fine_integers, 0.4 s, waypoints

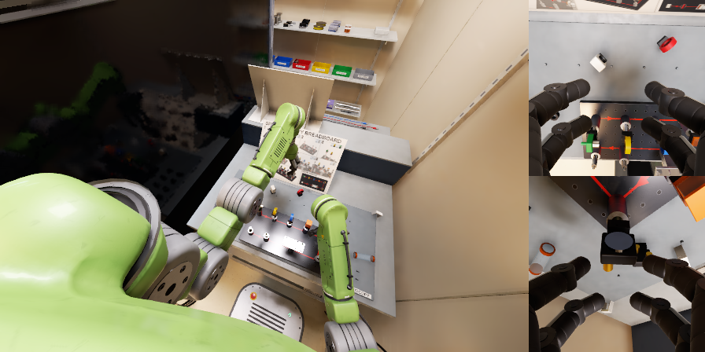R 450 -118 142, 33 -27 -91, 64 77 0, 44, tips 18 -30 147, 18 30 147, -18 20 145, -18 -20 145. L 589 145 226, 0 1 -100, 1 -100 -1, 47, tips 18 31 146, 18 -31 147, -18 -31 146, -18 31 146. Base. Camera 102 29 813, 56 24 -79, 39 -92 0
45019,-11773,14241,9222,25625,-2018,4423,1840,-2997,14656,1842,3025,14690,-1842,1951,14475,-1842,-1954,14476,58882,14475,22577,-31358,-130,-43,4664,1807,3142,14630,1842,-3122,14655,-1842,-3096,14608,-1842,3130,14615,0,0,0

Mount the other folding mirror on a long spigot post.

46779,-15653,15590,9553,26365,-1711,4675,1840,-3080,14653,1842,3255,14679,-1842,3051,14675,-1842,-3054,14677,55856,2988,22520,-31076,4911,-52,4651,1807,3151,14628,1842,-3118,14648,-1842,-3108,14601,-1842,3143,14609,1,0,-1
